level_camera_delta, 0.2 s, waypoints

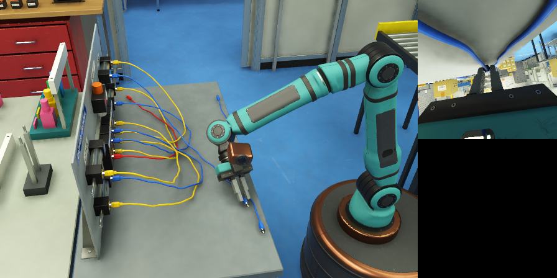R 111 930 907, 32 57 -76, 92 -1 38, 14. Camera 1803, 0 61 79, 100 0 0

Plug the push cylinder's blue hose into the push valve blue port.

R495468505500509500486
